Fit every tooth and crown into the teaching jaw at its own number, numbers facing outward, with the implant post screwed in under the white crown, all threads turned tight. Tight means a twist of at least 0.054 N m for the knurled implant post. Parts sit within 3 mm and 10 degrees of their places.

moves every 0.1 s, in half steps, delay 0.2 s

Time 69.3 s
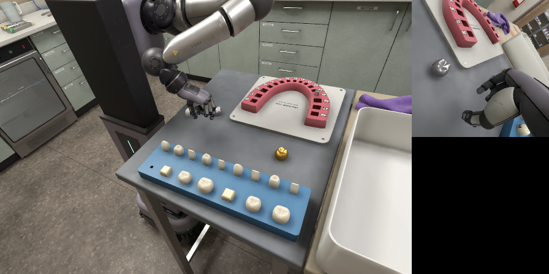C542 R486606391500600500597500474023t512515604i512564605m505536563r492534555e527542420

R503424490500510500500
R510426473500518500500
R518436456500526500500
R522460448500530500500
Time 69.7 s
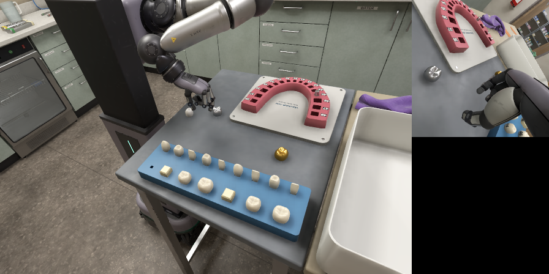C542 R486596390500600500596500472023t512515604i512564605m505536563r492534555e528539422

R522478448499528498500
R516492460499522498500
R511496470499516498500
R506498484
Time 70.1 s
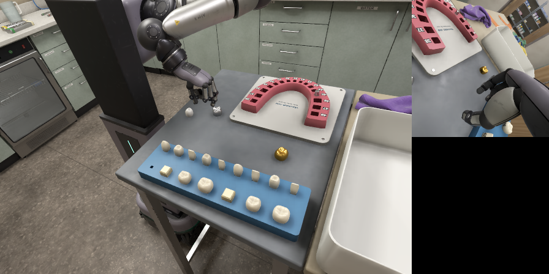C542 R489588382500600500591500458023t512515604i512564605m505536563r492534555e529537425

hold
hold
hold
hold
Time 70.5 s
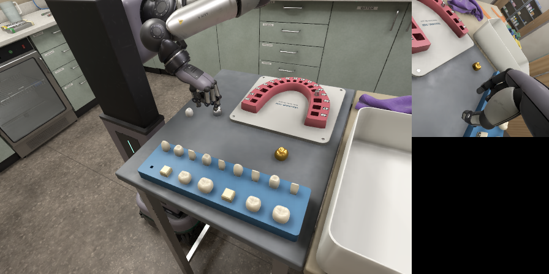C542 R490588378500600500587500451023t512515604i512564605m505536563r492534555e529536426

R499500498498500501500
R500500486492500503500
R499498467482502505500e500492503
R498496445471504508500e498486504
R498492423461508510500
R498484403453512513500
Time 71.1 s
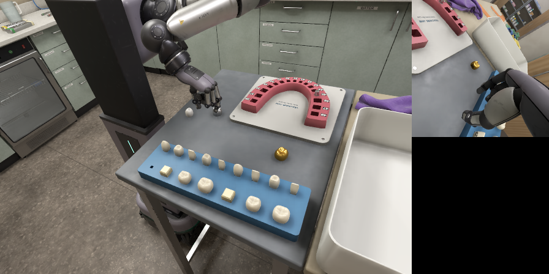C542 R490588375499600496587499451023t512515604i512564605m505536563r492534555e529536426

R501474387443518513500e499486508
R500460375438524512500e500482510
R499448369434532510500e497476510
R494434370431542507500e498478511
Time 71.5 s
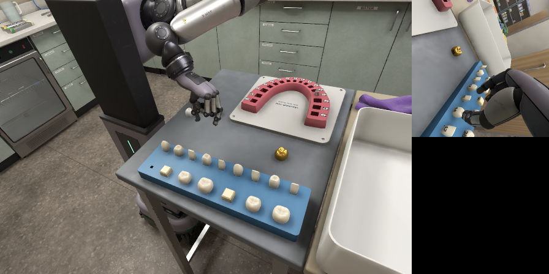C542 R490586359491596472585492447023t512515604i512564605m505536563r492534555e529535426

R490424378432552501500e499480513
R483422392438562492500e498480511
R477426411448568485500e495476511
R471440435458574475500e494474509
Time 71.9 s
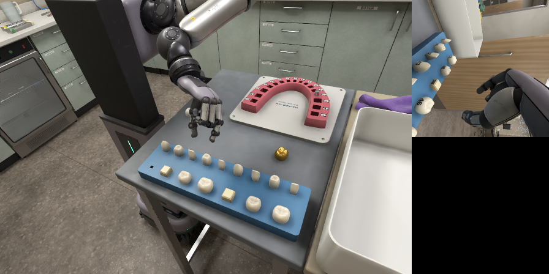C542 R489576336478579442573474437023t512515604i512564605m505536563r492534555e529531428

R469460456471578469500e494474509
R473484480484580460500e494476509
R483512500499576454500e493478507
R498536518514570446500
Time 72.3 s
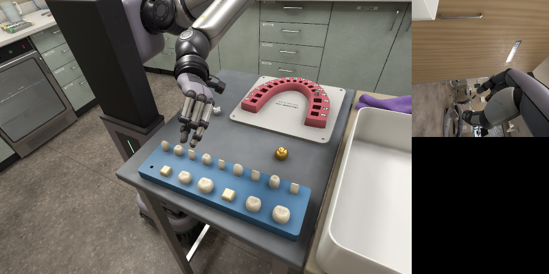C542 R484565323461566436539449423023t512515604i512564605m505536563r492534555e528527429

R517554532524562444500
R538562540533554443500e493484505
R554564545539544444500e494486502
R569564549540532445500e494486502
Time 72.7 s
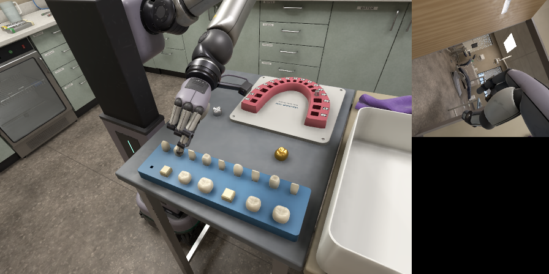C542 R483570324459580456489448415023t512515604i512564605m505536563r492534555e526523430

R574556550539524448500e493486500
R574544546535516456500e493488500
R566532539530512462500e494490499
R553522531524506471500e494492499
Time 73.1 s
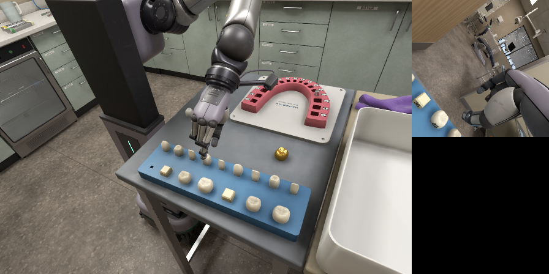C542 R494582332480597483458476413023t512515604i512564605m505536563r492534555e525521431

R535512522516504481500e496494498
R519504513509502489500e497498500
hold
hold
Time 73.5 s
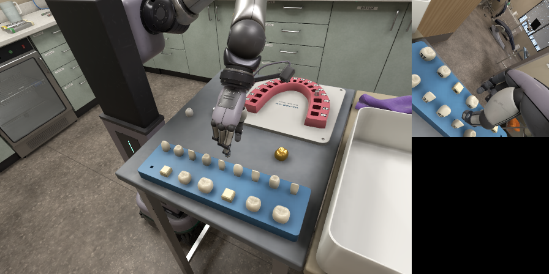C542 R504587338498600498451498413023t512515604i512564605m505536563r492534555e524519431

hold
hold
R498506501i500499500
R498514501e508514497
R500530503e513526494
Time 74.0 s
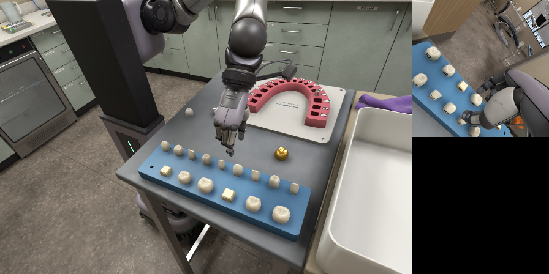C542 R505587339500600500450500413023t512515604i512564605m505536563r492534555e524519431

R500544503e517536493
R500562503e519546489
R498572501e518552487
R498572501e514548485
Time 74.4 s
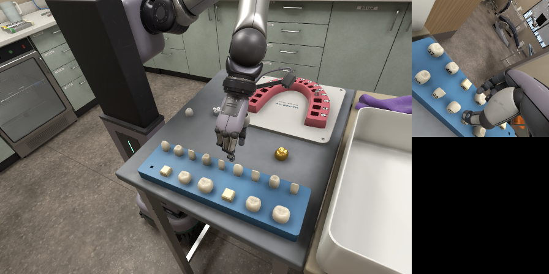C542 R506592339500600500450500413022t512515604i512563605m505536563r492534555e526522430

R498564501
R500546503
R498532504
R498518504
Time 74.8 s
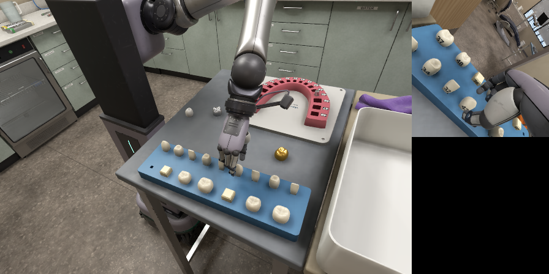C542 R506604339500600500450500413022t512515604i512563605m505536563r492534555e528530428

hold
hold
hold
hold
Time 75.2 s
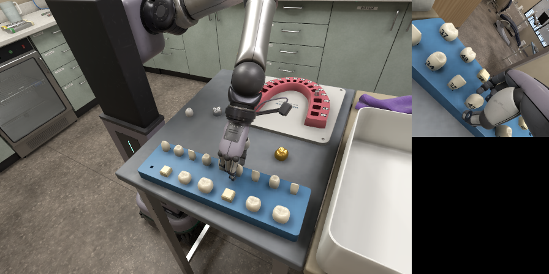C542 R505608339500600500450500413022t512515604i512563605m505536563r492534555e528532426

R500498503500498500500t500505500i500495500
R500500503
Ri500495500
Rt500504500i500495500
Ri500495500
Rt500504500i500495500
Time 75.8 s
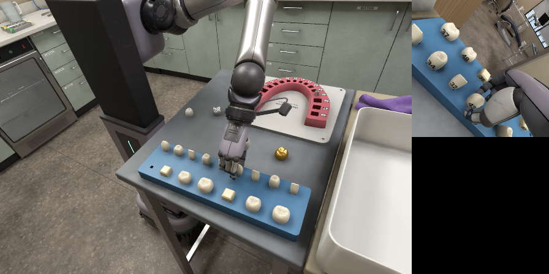C542 R506608339500600500451500413016t512519604i512559605m505536563r492534555e528531426

Rt500504500i500495500
Rt500504500i500497500
Ri501496499
R500496503t501507498i502492497m500500498r500500498
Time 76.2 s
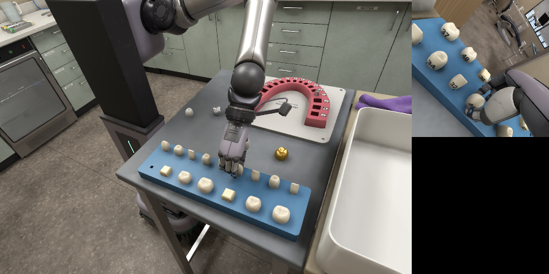C542 R506608339500600500451500413010t512523605i513554606m505536563r492534555e528531426

R500490503t501510497i502488496m500500497
R500478503t501511497i501490497r500500497
R500458503t501512497i501489497m500500497
R502438506m500500497r500500498
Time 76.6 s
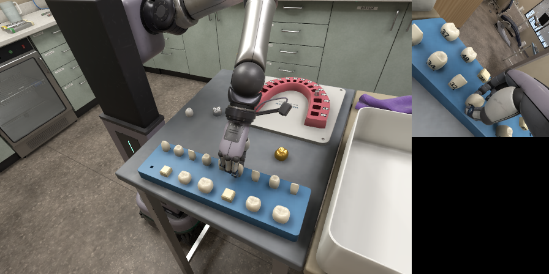C542 R506608339500600500451500413009t512523604i513553605m506536561r492534554e528531426

R513422518500504500500r500500498
R528414537500506500500m500500497r500500498
R549422563500512500500
R571440587500518500500m500500497r500500498
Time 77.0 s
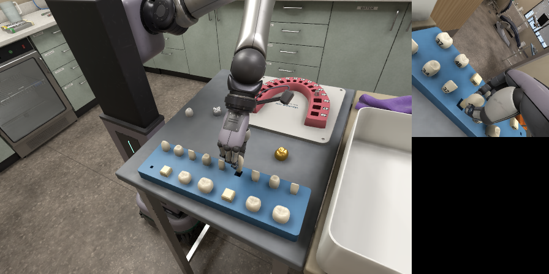C542 R506599340500600500451500413008t512524604i513553605m506536557r492534551e528528430

R585464604500524500500
R591482612501530502500
R593494615501538502500m500501499r500501498
R595498614501544502500
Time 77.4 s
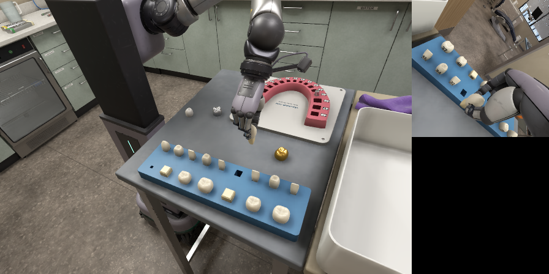C542 R516588351501600500443500418008t512524604i513553605m506537554r492534549e531525445

R595500614500548500500
R595500614500548500500
R593500615500548500500m500500499r500501500
R595500614503548500500
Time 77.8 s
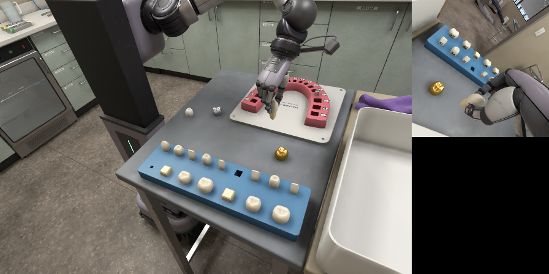C542 R532587370500600500426500433009t512524604i513553605m506537553r492535547e534531460

R595500614503544500500
R595498614502540499500
R595500614500532500500
R592502614502526499500
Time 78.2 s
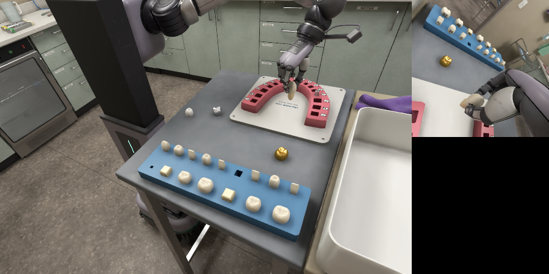C542 R548588389500600500410500455009t512524604i513553605m506537552r492536547e534535468

R586508606502520499500
R578516594502514499500
R554532567e507528495
R533546540502504499500e507534495
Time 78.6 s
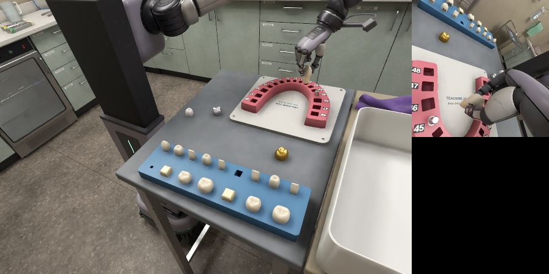C542 R564588408500600499404499471009t512524604i513553605m506537552r492536547e534538470

R513548518
R505538507
R498522501
hold
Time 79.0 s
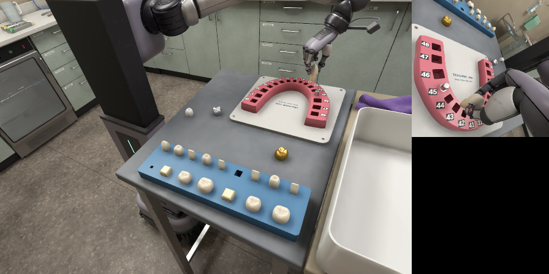C542 R571595416499600499403499474009t512524604i513553605m506537552r492536547e535542470

R497502500
hold
hold
R498498501
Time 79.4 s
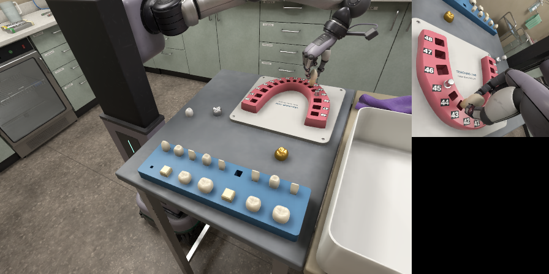C542 R571598416500600500403500474009t512524604i513553605m506537552r492536547e535544470

R497500502502498499500
R497502502502494499500
R495506503502494499500
R497510502
R496514501
R497518500499498498500
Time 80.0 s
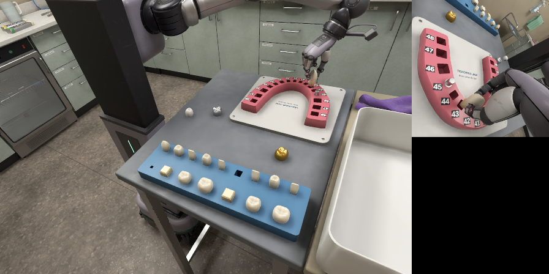C542 R571599417500600501404500472009t512524604i513553605m506537552r492536547e535544471

R497520500
R498522501
R498522501
R498520501
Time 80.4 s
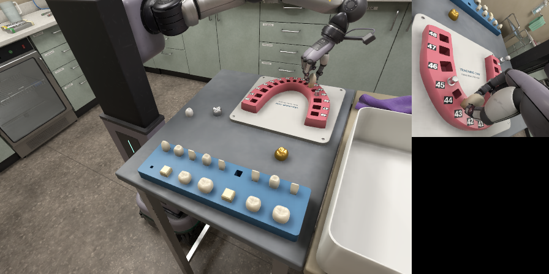C542 R571602417501600500404501471009t512524604i513553605m506537552r492536547e535545471

R498516501
hold
hold
hold
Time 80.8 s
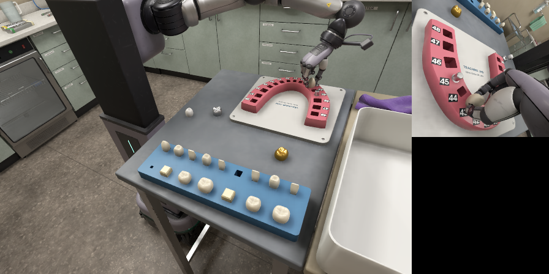C542 R571605417501600500404501471009t512524604i513553605m506537552r492536547e536546471

R498500501t501509498i501492498
R498498501t500503499i500497499
R498496501t500499500i500501500
R498494501t500498500i500502500
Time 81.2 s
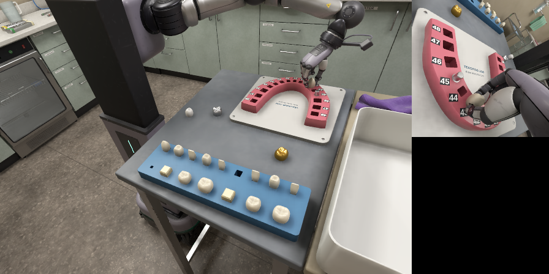C542 R571605417501600500404501471009t512524604i513553605m506537552r492536547e536547471

R498486501t500497500i500503500
R497476500t500496500i500504500
R494460499t500496500i500506500m500499504r500499504
R488448494m500498506
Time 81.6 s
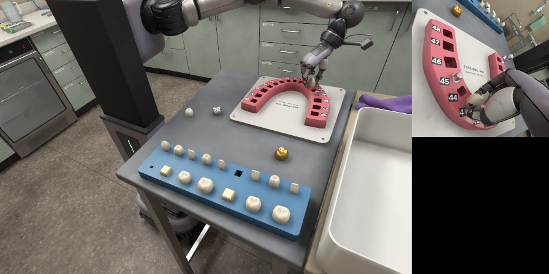C542 R571605417501600500404501471013t512521604i513555605m506537552r492536547e535546471

R466444480500496500500m500498506r500499505
R439450462500494500500m500500505r500499504
R412464444500490500500m499501504r500499504
R394476433500486500500e491480521
